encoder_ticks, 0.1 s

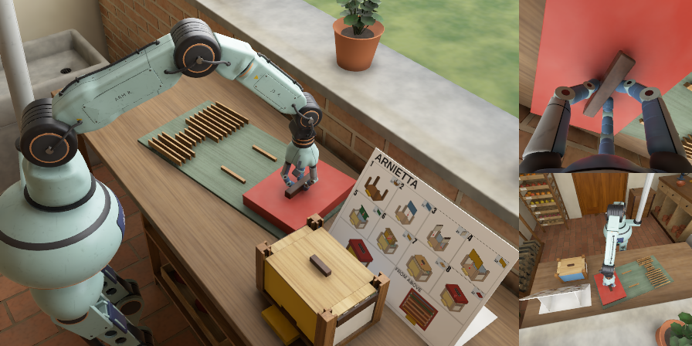R joints 4 55 76 1 44 -121, 602 -43 67, 1 1 -100, -43 90 0, 25, tips 0 -18 149, 17 14 148, -16 14 147. Torso joints 315. Base. Camera 81 -1082 1131, 27 70 -66, 93 -36 0
2095,2674,2911,2061,2548,676,25,0,-18,149,17,14,148,-16,14,147,315,0,0,2048

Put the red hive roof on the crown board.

2096,2672,2912,2062,2550,674,10,0,2,137,18,-1,142,-19,-1,142,315,0,0,2048
